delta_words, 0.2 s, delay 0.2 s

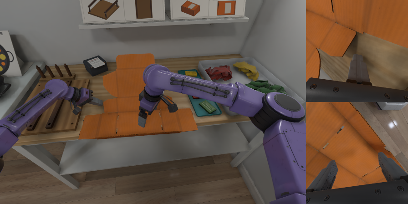R -21 475 387, -16 98 8, -46 0 -89, 94. L -282 553 533, 55 75 36, -81 58 3, 0. Base. Head -7 46. Camera 1403, 0 72 70, 100 0 0

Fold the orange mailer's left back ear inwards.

R left 1 up 4 near 22 ccw 19 L right 3 down 4 away 12 ccw 1 tipleft 1 B500500500 E499500
